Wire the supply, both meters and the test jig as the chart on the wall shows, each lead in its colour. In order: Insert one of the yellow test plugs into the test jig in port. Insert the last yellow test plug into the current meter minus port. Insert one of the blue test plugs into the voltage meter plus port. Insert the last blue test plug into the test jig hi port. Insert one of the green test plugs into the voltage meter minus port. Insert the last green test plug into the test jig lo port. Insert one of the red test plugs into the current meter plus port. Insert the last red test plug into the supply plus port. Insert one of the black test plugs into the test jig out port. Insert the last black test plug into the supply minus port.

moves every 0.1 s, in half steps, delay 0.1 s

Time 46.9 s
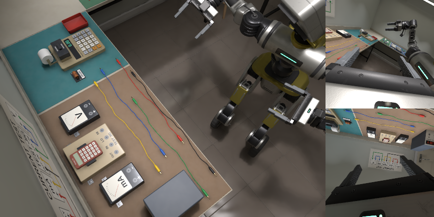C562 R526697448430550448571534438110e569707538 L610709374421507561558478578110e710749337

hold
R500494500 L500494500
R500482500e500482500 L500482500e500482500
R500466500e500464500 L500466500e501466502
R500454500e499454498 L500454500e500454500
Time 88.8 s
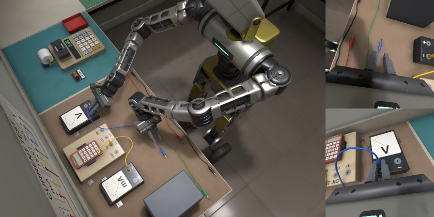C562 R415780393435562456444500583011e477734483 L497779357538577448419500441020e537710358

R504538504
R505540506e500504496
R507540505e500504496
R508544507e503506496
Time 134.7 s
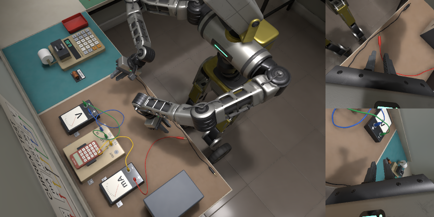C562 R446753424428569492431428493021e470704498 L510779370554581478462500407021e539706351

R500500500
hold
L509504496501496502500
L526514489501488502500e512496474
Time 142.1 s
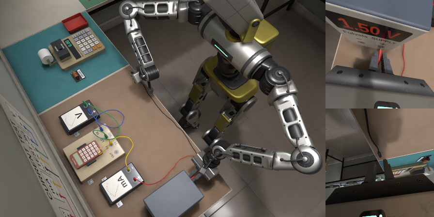C562 R470779449463577552419500442021e466705480 L534784314454582467442499581010e618702310

L487498491
L488498490
L486496489
L482496486
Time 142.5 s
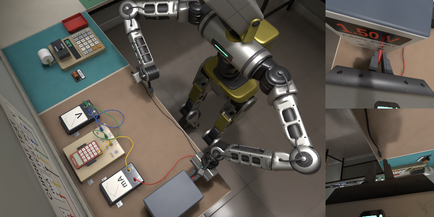C562 R470779449463577552419500442021e466705480 L533784313454583468442499581010e617701310

L480496486
L480496486
L479496484
L475494481
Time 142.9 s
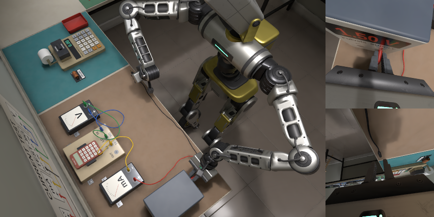C562 R470779449463577552419500442021e466705480 L532784312455584468441500581010e615701310

L472494478
L497502499500500500500
hold
hold
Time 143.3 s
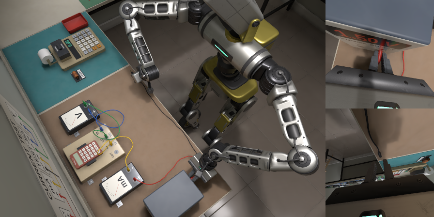C562 R470780449463577552419501442021e466705480 L532784312456584469441500581010e615701310

hold
L499502498
hold
R496506504 L500502500500500500510
R486520520
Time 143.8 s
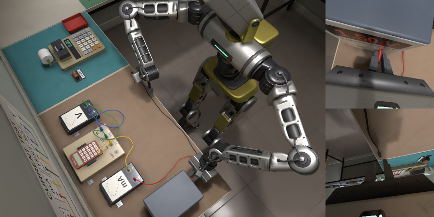C562 R470780449463577552419500442021e466705480 L532784312456584469441499581010e615701310

R476536537
R472548543500498500500
R475550539
R484542526
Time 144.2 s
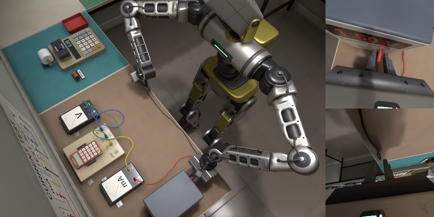C562 R465787455463577552419501442021e467707485 L532784312456584469441499581020e615701310

R493530512
R496514504
hold
R500502500
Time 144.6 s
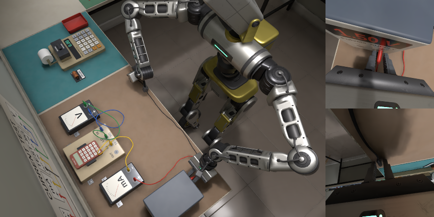C562 R463793459463577552419501441021e468709487 L532784312456584469441499581020e615701310

R500502500500500500480
hold
hold
R501502502500500500500
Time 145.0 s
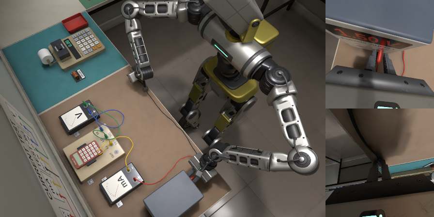C562 R463793459462577552419500441010e468709487 L532784312456584469441499581020e615701310

hold
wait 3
R501476497498500501500 L508480507
R500446491497502504500 L520460513500498500500
R500422478493504512500e496464506 L529438519498492501500
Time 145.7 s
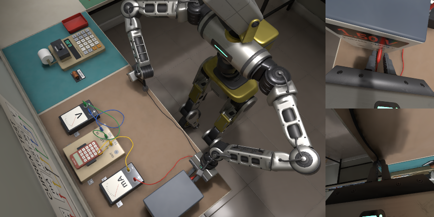C562 R463790458462577551419499441010e468708488 L533781313456584469441499581020e616701310

R498414465489506519500e496464496 L533428522498484501500
R497416453482510522500e496468491 L528440520500474500500
R499424443477512525500e495476480 L519462515500466500500
R499440438475510526500e494480470 L513480513500462500500
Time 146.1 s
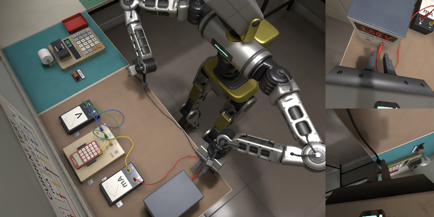C562 R462771450453576545417480447010e467701488 L539767317461584462430500571020e623697311

R500458436473510522500e493478463 L514488515500462500500
R500470436471510519500e495474458 L512490516498462501500
R500478436469510518500 L513494518498462501500
R500486433468512516500 L513494518500464500500
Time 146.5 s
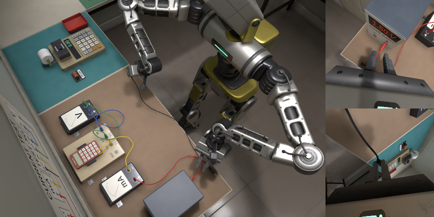C562 R462762436444576533419457461010e466696480 L542765321473583451412499548020e616696310

R500492433466512512500 L513494518500464500500
R502494432465510511500 L513496518500462500500
R502496432465510511500 L513498518499462498500
R502494432464512509500 L513500518499462498500
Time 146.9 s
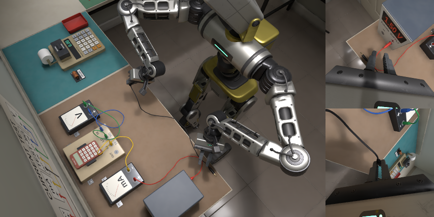C562 R463760421439577518421442482010e465697473 L545763325488583446402499521020e606697309

R502494432465512506500 L512502519498462501500
R502494432464510504500e502504472 L512502519498464501500
R502496432464510504500 L513506518500464500500e459502507
R502494432464510504500 L513510518500462500500e457494508
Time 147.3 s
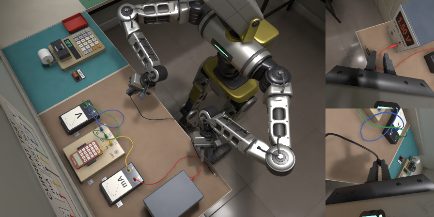C562 R463759405436577503423436506010e466699467 L548764329504583444400499493020e596700310

R503494434463510502500 L511514517500462500500e457484508
R501494435462510501500 L511522517499462498500e456492510
R501494435462510501500 L510528515499462498500e461498510
R504496436463508498500 L511538513500464500500e469502509
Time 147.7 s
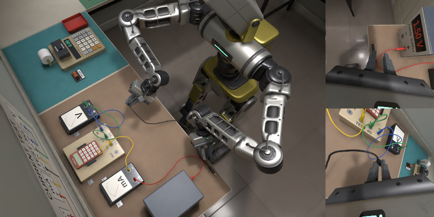C562 R464758391435575487425440530010e466702461 L551768333521582447407500464020e586698311

R504494436463508498500 L508544512500468500500e475512508
R502494437464508495500e506530486 L506546508500472500500
R500496436463506494500 L504542503500478500500
R497504435464506491500 L501526502
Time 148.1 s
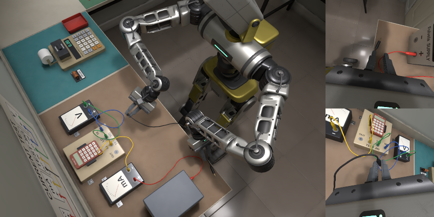C562 R464757376436571471426454549010e468707457 L552777335533582453418500443020e580701313

R491506433463506489500 L501508502500498500500
R486512431464506486500
R478520428467504483500 L500500500
R464534426470502484500e514528482
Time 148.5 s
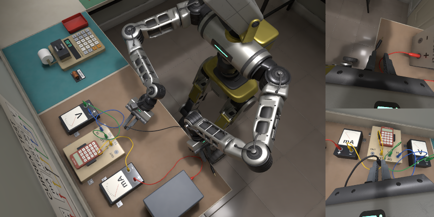C562 R462759361440567455426476563010e470714453 L553780335534582454420500441020e579704314

R452548430474502484500e517530476
R456554442481502485500e519530475
R463552456486502489500e519528475
R476544474490500494500
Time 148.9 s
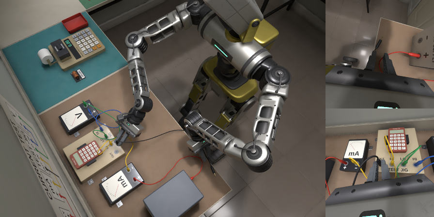C562 R453769347447565445426496567010e474720448 L552780335534582454419500441020e579704314

R489534487
R496518496
hold
hold
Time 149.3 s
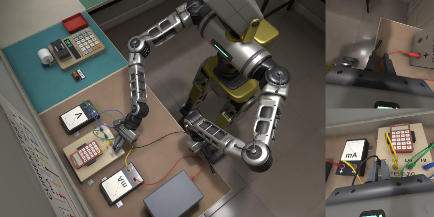C562 R450775344449564443426500567010e476724446 L552780335534582454419500441020e579704314

hold
hold
hold
hold
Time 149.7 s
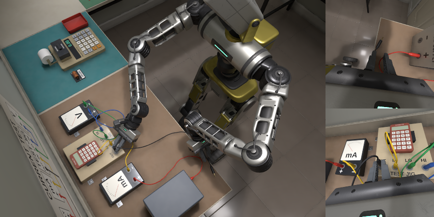C562 R451775344449564443426500567010e476724446 L552780335534582454419500441020e579704314

hold
hold
R500502500498500501500
R500506500496500502500
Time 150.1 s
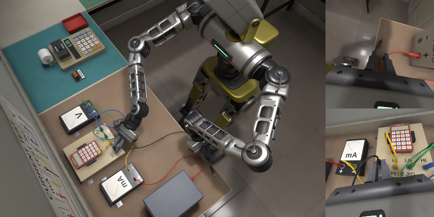C562 R450775344449564443426500567010e476724446 L552780335534582454419500441020e579704314

R503510501
R502512499
R500512500
R500512500
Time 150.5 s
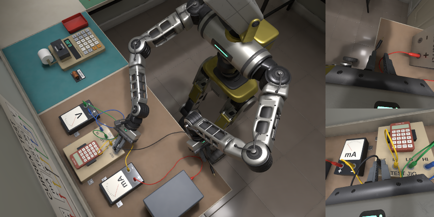C562 R451777344448563442426500567010e477726446 L552780335534582454419500441020e579704314

R501512502
R500512500
R501514502
R501516502
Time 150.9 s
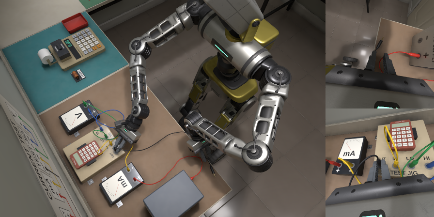C562 R451779344448563442426500567010e477727446 L553779335534582453419500441020e579703314

R503516501
R504518503
R504522503
R504526503
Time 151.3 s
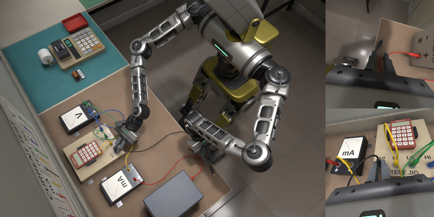C562 R451780344447561441426500567010e478728446 L553779335534582453419500441020e579703314

R504528504503500496500
R504528504
R505530506
R505536506
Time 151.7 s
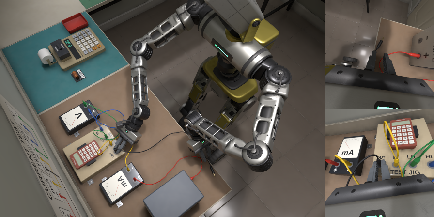C562 R451781344447560441426500567010e478729446 L553779335534582453419500441020e579704314

R507540505
R508544507
R497504499500500500500
hold
